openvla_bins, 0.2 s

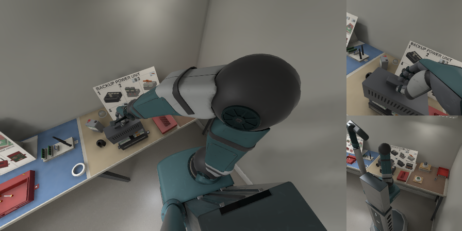R -270 38 609, -32 67 66, -53 -71 46, 10, tips 17 35 124, 26 59 125, 5 61 125. Base. Camera 1570, 0 -55 -84

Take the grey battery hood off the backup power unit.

113 128 119 128 124 122 0 127 120 133 128 134 131 128 131 129 128 128 128
